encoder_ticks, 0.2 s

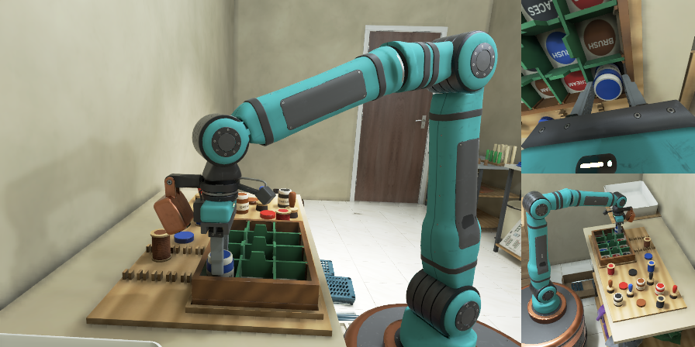R joints -16 3 109 0 69 23, 639 162 87, 0 0 -100, 12 99 -1, 49. Camera 619 707 366, -9 -97 -21, -100 9 3
1869,2078,3287,2045,2828,2308,49

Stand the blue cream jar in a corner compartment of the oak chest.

1871,2077,3290,2051,2825,2304,64
